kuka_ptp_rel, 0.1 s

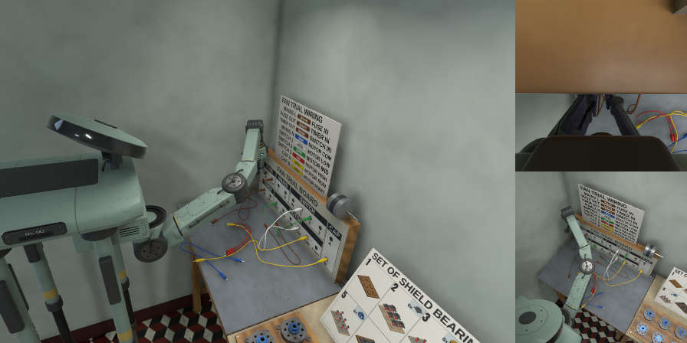R joints 0 110 -76 55 -91 107 -123, 805 303 178, 19 0 -98, -1 -100 0, 11. Torso joints 529. Base. Camera 185 -874 867, 40 79 -46, 90 -42 7

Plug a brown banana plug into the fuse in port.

GRIP(1.0)
